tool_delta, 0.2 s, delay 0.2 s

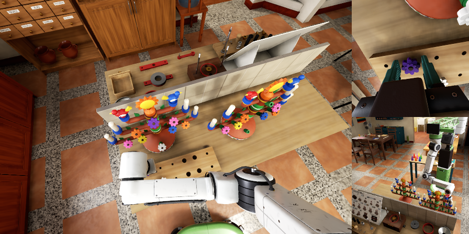R -123 675 54, 0 100 0, 96 0 29, 46. Base. Head -6 65. Camera 717, 0 91 42, 100 0 0

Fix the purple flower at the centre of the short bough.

R500500500500500500485 B500500500 E501500
